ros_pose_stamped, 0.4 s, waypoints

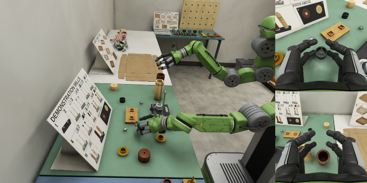R 662 -277 1015, 89 8 -44, 9 -100 0, 28, tips 18 -22 147, 18 22 146, -18 22 147, -18 -22 147. L 786 119 854, 66 -53 -53, -63 -78 0, 20, tips 18 18 145, 18 -17 145, -18 -23 146, -18 24 146. Base. Camera 845 821 1480, -4 -85 -52, -100 2 5
right_pose: {position: {x: 0.6619, y: -0.2767, z: 1.0146}, orientation: {x: -0.848, y: -0.037, z: -0.529, w: 0.022}}
right_gripper: {position: 0.0279}
right_thumb: {thumb_x: 0.0184, thumb_y: -0.0222, thumb_z: 0.1466}
right_index: {index_x: 0.0184, index_y: 0.0218, index_z: 0.1463}
right_middle: {middle_x: -0.0184, middle_y: 0.0219, middle_z: 0.1469}
right_ring: {ring_x: -0.0184, ring_y: -0.0219, ring_z: 0.1468}
left_pose: {position: {x: 0.7855, y: 0.1189, z: 0.8540}, orientation: {x: 0.824, y: -0.294, z: 0.457, w: 0.160}}
left_gripper: {position: 0.0196}
left_thumb: {thumb_x: 0.0184, thumb_y: 0.0182, thumb_z: 0.1448}
left_index: {index_x: 0.0184, index_y: -0.0174, index_z: 0.1446}
left_middle: {middle_x: -0.0184, middle_y: -0.0232, middle_z: 0.1463}
left_ring: {ring_x: -0.0184, ring_y: 0.0243, ring_z: 0.1463}
base: {forward: 0.0000, left: 0.0000, turn_left: 0.000}

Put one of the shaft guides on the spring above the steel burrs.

right_pose: {position: {x: 0.6614, y: -0.2769, z: 1.0149}, orientation: {x: -0.848, y: -0.037, z: -0.529, w: 0.022}}
right_gripper: {position: 0.0277}
right_thumb: {thumb_x: 0.0184, thumb_y: -0.0217, thumb_z: 0.1465}
right_index: {index_x: 0.0184, index_y: 0.0218, index_z: 0.1462}
right_ring: {ring_x: -0.0184, ring_y: -0.0219, ring_z: 0.1469}
left_pose: {position: {x: 0.7679, y: 0.1048, z: 1.0049}, orientation: {x: 0.865, y: -0.134, z: 0.479, w: 0.071}}
left_gripper: {position: 0.0197}
left_thumb: {thumb_x: 0.0184, thumb_y: 0.0183, thumb_z: 0.1447}
left_index: {index_x: 0.0184, index_y: -0.0178, index_z: 0.1444}
left_middle: {middle_x: -0.0184, middle_y: -0.0166, middle_z: 0.1444}
left_ring: {ring_x: -0.0184, ring_y: 0.0190, ring_z: 0.1451}
